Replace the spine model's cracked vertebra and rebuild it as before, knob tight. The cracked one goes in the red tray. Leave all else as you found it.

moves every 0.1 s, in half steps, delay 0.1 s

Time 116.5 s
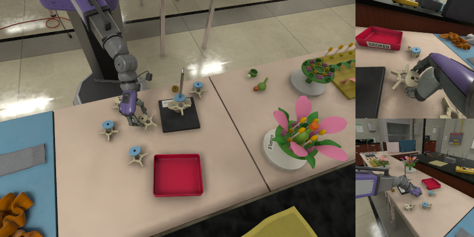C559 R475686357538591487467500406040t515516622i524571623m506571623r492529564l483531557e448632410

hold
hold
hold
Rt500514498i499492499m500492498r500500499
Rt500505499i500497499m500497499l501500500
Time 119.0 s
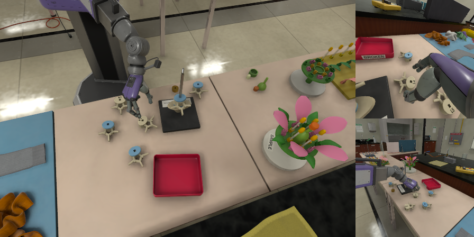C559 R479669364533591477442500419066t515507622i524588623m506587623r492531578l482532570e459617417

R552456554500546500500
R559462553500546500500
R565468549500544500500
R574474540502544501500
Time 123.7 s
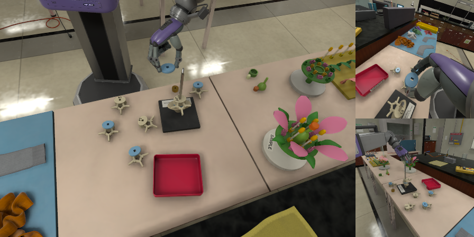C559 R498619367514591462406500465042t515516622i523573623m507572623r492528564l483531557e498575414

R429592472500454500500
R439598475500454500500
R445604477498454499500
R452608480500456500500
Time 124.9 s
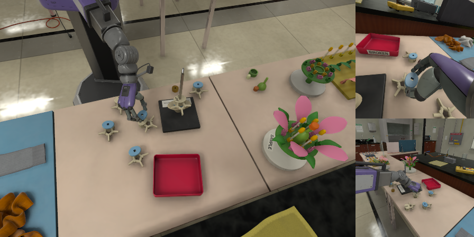C559 R475677358538591485464500407042t515516622i523573623m507572623r492528564l483531557e449623411

R497536501
R499518502
hold
hold
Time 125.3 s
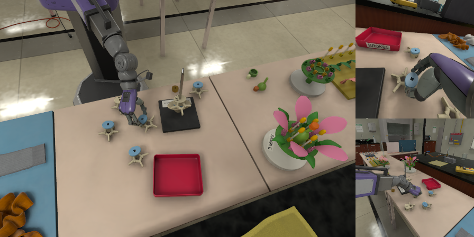C559 R475684358538591486466500406042t515516622i523573623m507572623r492528564l483531557e448630411

hold
Rt499509499i500497500m500493498
Rt500503500i500499500m500498500r500500499
Rt500499500i500501500m500501500r499500500
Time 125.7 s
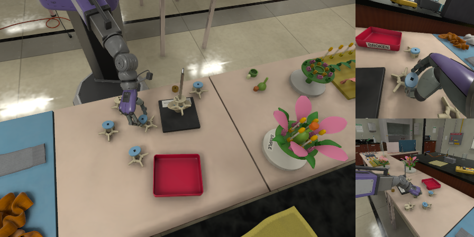C559 R475684358538591486465500406042t515516622i524573623m507572623r492528564l483531557e448630411

Rr499500500
Ri500501500m500501500r500500499
Rt500499500i500501500m500501500r501500500
Rt500497500i500503500m500503500
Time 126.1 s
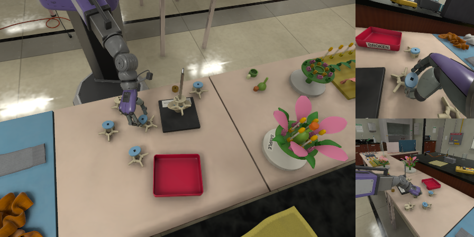C559 R475684358538591486465500406045t515514622i524575623m507574624r492528565l483531557e448630411

Rt500493499i500507500m500509499r500500503l500499504
Rt500492500i500510500m500513499l500500504
Ri500510500r499502507l499500509
Rt500498500r499501506l500500505
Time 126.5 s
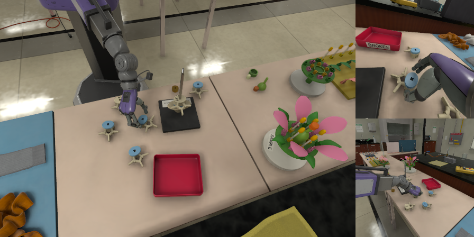C559 R475684358538591486465500406062t515507622i524583623m507584623r492528568l483531560e448630411

Rt500501500l500500506
R497496501r500501503l500500505
R499482502r500501503
R503468503500502500500r500501503l500501502
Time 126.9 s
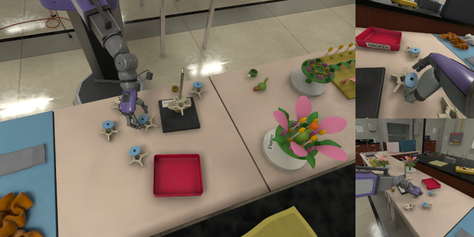C559 R475683358538591486465500406065t515507622i524587623m507588623r492530575l482531567e448630411

R514452513500512500500r499501503l500501502
R526444525500526500500
R537444539500536500500l500501502
R544452544500542500500
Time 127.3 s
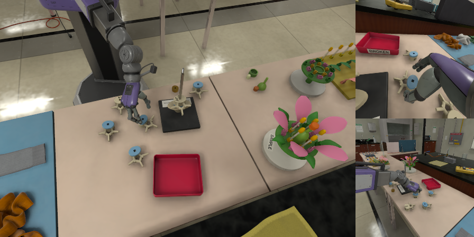C559 R479675361536591482456500410065t515507622i524587623m507588623r491531578l482531569e452624413

R545460547500544500500
R548462548500546500500
R549466551500544500500
R550468549500544500500
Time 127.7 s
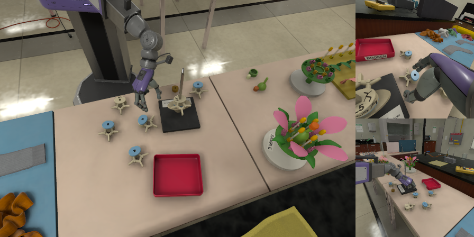C559 R488666370529591471429500429065t515507622i524587623m507588623r491531578l482532570e472616422

R553472548500544500500
R559474544500544500500
R563480540500544500500
R567482530502544501500
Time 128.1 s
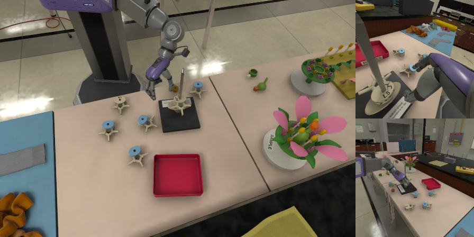C559 R497662378521591464414499449065t515507622i524587623m507588623r491531578l482532570e486613426

R570494516503544499500
R567504497503542499500
R555520476500534500500
R539528463500524500500
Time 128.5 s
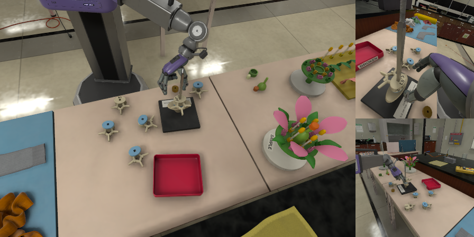C559 R510661380510591460403500475065t515507622i524587623m507588623r491531578l482532570e506612423

R520530461
R510522469
R501512483
hold
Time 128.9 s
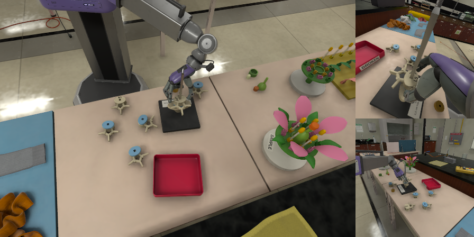C559 R514667373507591460402500482065t515507622i524587623m507588623r491531578l482532570e516617415

hold
hold
Rt500503500i500495500m500496500
Rt500507500i500492500m500493500
Rt500510500i500489500m500490500
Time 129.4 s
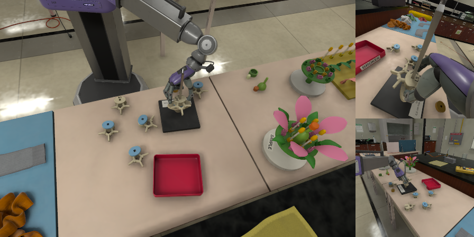C559 R514667373507591460402500482062t515509622i524585623m507586623r491531578l482532570e516617414

Rt500510500i500489500m500489500
Rt500507500i500489500m500489500
Rt500494500i500499500m500495500
Rt500498500i500499500m499500500
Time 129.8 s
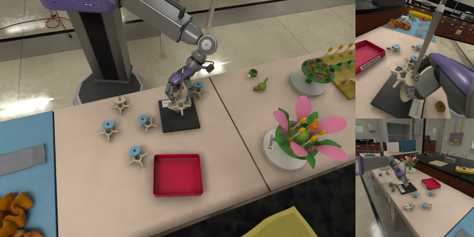C559 R514667373507591460402500482044t515515622i524575623m507574623r491531578l482532570e516617414

Rt500507499i499497500m500498499r500499497l501500499
Rt501515497i499492499m500493498r501499496l502499496
Rt501516497i499491499m500492498
R498490499t501517496i499487498m499488497r500499496l502500496
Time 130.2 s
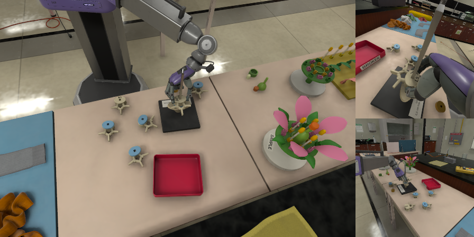C559 R514667373507591460402500482043t515516622i524574623m507574623r491531576l482531568e516617414

R498476499t501518496r500499496l502500496
R497454501r500499496
R499430502r500499496l501499496
R499410502t502519496r500499496l500499496
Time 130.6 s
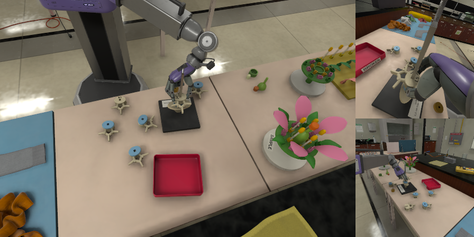C559 R514662373507591460402500482042t515516622i524573623m506572623r492529572l484531563e515614414

R499400502
R500398500r500499496l500500498
R500396500r500499496l500501498
R500396500
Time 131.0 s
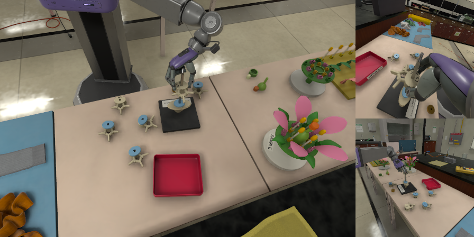C559 R514644373507591460402500482042t515516622i524573623m506572623r492528568l484530559e515599414

R499396502r500500497l500501499
R499398502
R499400502
R498412495r500501497
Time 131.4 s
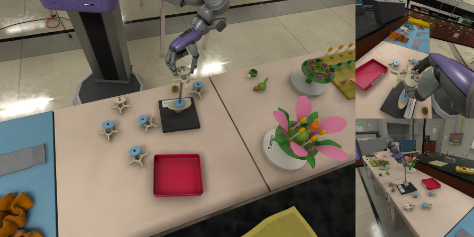C559 R514625373507591460402500482042t515516622i524573623m506572623r492528566l483531557e515583414

R497430483
R496464461500492500500
R495498434500480500500
R493526413500468500500
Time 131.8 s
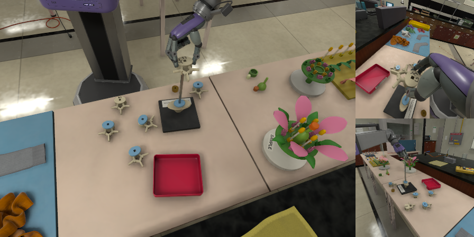C559 R514614366509592461403500477042t515516622i524573623m506572623r492529564l483531557e514572409

R493542405498462499500
R493552405498458499500
R492556406498456499500
R494560407498456499500
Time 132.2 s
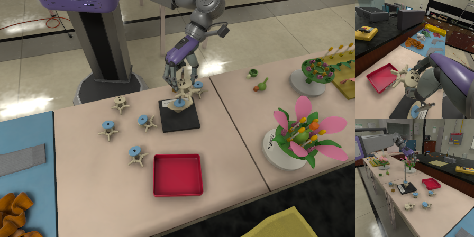C559 R513622351517592464410500456042t515516622i524573623m506572623r492529564l483531557e509577401

R493562409498456499500
R494566412498456499500
R492568415498456499500
R491570417498458499500
